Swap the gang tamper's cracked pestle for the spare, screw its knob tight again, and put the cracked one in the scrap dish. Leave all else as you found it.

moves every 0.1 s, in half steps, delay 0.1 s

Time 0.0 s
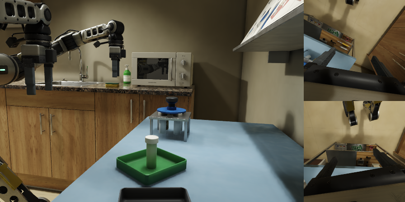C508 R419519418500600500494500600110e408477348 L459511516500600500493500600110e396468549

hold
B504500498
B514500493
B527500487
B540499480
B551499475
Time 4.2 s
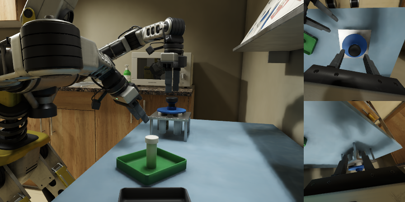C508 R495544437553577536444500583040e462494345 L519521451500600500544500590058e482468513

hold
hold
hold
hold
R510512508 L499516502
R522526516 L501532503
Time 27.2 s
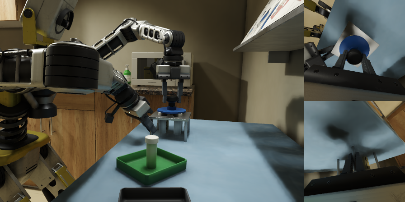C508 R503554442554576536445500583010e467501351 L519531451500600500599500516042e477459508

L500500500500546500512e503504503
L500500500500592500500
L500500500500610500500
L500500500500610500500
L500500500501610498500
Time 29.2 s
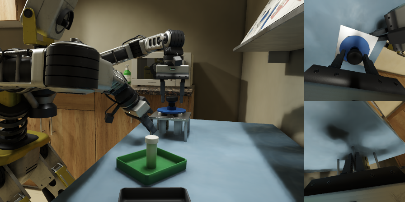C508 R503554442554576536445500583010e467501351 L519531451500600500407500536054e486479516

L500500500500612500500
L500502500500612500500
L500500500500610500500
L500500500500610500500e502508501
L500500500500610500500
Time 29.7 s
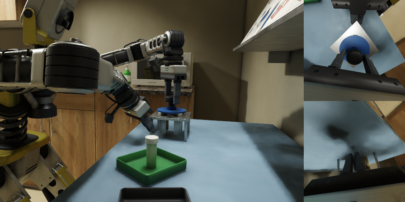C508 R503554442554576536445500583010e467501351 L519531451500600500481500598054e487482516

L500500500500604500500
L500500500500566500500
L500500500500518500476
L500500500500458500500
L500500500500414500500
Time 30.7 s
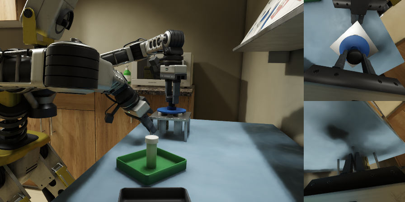C508 R503554442554576536445500583010e467501351 L519531452500600500442500582042e487481516

L501498498500390500500
L501498498500390500500
L501498498500388500500
L501498498500388500500e491476495
L501498498500390500500
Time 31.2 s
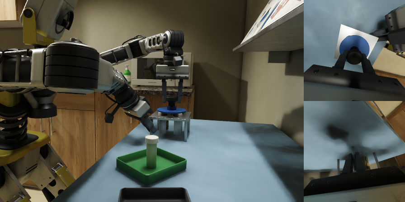C508 R503554442554576536445500583010e467501351 L519531452500600500400500494042e485476516

L501496498500390500500
L501496498500390500500
L501496498500388500500
L501496498500388500500
L503496499500390500500e489476494
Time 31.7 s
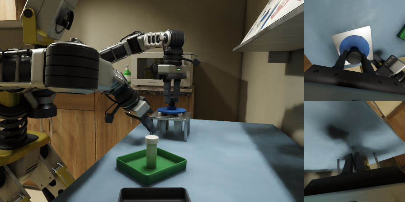C508 R503554442554576536445500583010e467501351 L518530452500600500453500412042e483472514

L503496499498390499500
L503496499501388498500
L503496499501388498500
L502496501500390500500
L502494501500390500500e485474488
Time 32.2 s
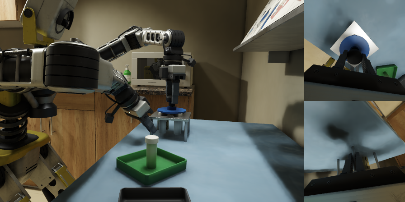C508 R503554442554576536445500583010e467501351 L519530451500600500550500413042e481466512

L502494501501388498500
L502494501501388498500
L500494500500390500500
L500494500500396500500
L500496500500434500500
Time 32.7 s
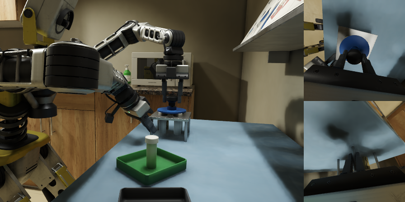C508 R503554442554576536445500583010e467501351 L519530451500600499600500496042e477460509

L500500500500476500500
hold
hold
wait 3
L497500501
hold
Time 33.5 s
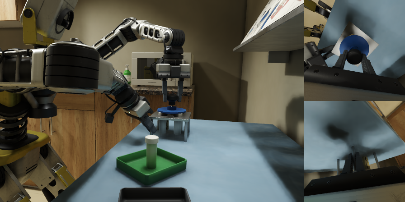C508 R503554442554576536445500583010e467501351 L519530451500600500599500515042e477459508

hold
R498500499500500500530
hold
hold
hold
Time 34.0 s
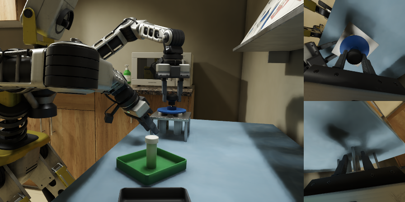C508 R503554442554576536445500583040e467501351 L519530451500600499599500515042e477459509

R500496500 L500498500
R490484492 L501486503
R479468486 L504474506
R474456484501502503500 L521480520500498500500
R479452488504506506510 L538498537500494500500
R491458497510514514500 L555522555502490501500
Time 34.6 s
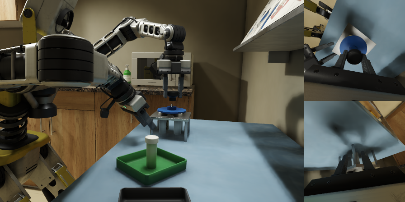C508 R498547439553577536445499584040e464496348 L521526454500600500599500516042e477459510

R501464503515524524500 L563534567502486501500
R507470509517532529500 L566546572500482500500e524544530
R512474513518538534500 L563552573500482500500e525556536
R516476514520544539500 L558556576501482498500e523560536
R520474516523550544500 L552560574501482498500e519554530
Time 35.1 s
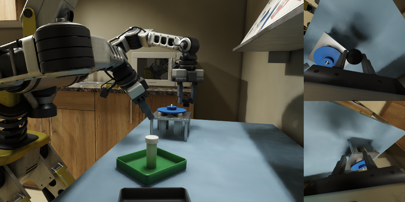C508 R500538441542584534473476593050e466493351 L537537473499600500595501530042e482472518

R523472519521560550500 L543566564501484498500e516554527
R526472522517566553500 L536570553500488500500e515554518
R526474522516568552500 L522564533500494500500
R527476520512566549500 L510550514
R524478517506560542500 L504534501
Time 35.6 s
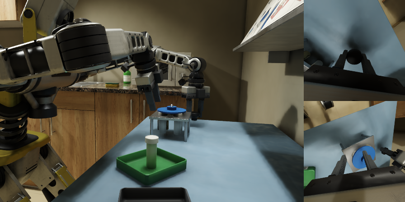C508 R506531446519593531542464583050e471491364 L546554487500600500592500540042e486484522

R522480516503554539500 L500522500
R521482514501550534500 L500510500
R521484512499548532500
R521486512496542528500
R522486510496536524500
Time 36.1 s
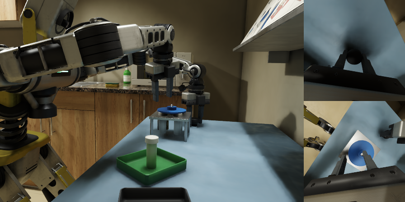C508 R512526450500596527584485552050e474488377 L547558487500600500592500540042e486485522

R524486511495530520500
R528488510497524516500
R523500506497514509500
R515512501499506502500
hold
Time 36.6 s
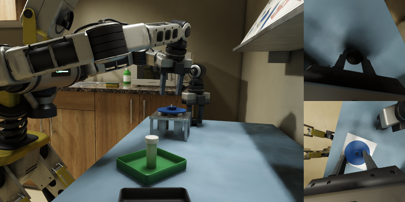C508 R517524452491597524595500532050e475487387 L547558487500600500592500540042e486485522

R503504499
R500500500500500500500
L500500500500498500500
hold
hold
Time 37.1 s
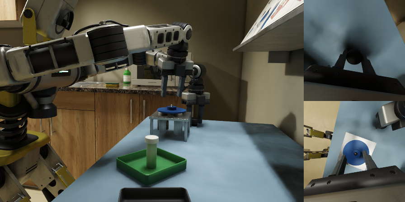C508 R518525452492597525595500532050e475487386 L547558487500600500591500541042e486485522

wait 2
R502516501
R504532501
R504542501
R502540501
R500534500
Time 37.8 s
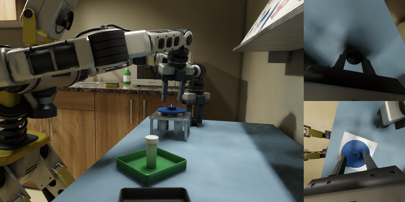C508 R518531453492596525595500532050e476491386 L547558487500600500591500541042e486485522

R500522500
R500512500
hold
hold
R500498500500500500492
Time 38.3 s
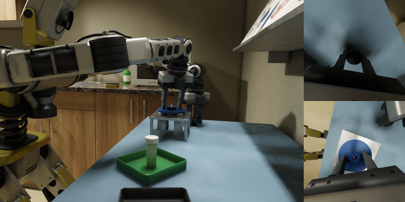C508 R518536453492597525595500532050e476493385 L547558487500600500591500540042e486485522

hold
hold
R500500500
R500500500500500500478
hold
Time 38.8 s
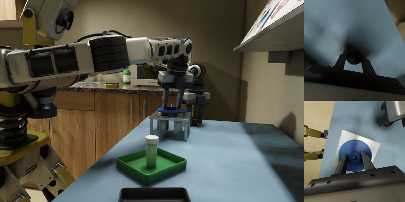C508 R518536453492597525595500532033e476493385 L547558487500600500591500540042e486485522

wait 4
R500498500
R500480500
R501462498
R505452493
R510454482500502500500
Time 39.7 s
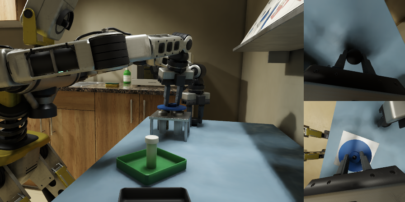C508 R519530452492597525595500532032e476490386 L547558487500600500591500541042e486485522

R527464459500506500500
R544478435500512500500
R551498414500516500500
R548518407498520499500
R538538403498522499500
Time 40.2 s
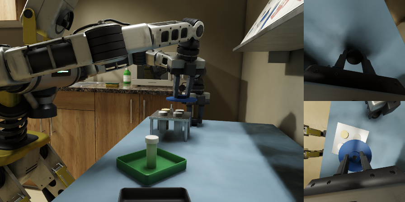C508 R528525437494597525597500523032e475488380 L547558487500600500591500540042e486485522

R531550407500522500500e492520438
R520564414500522500500
R512574424500522500500
R506586441500518500500
R502590458500514500500
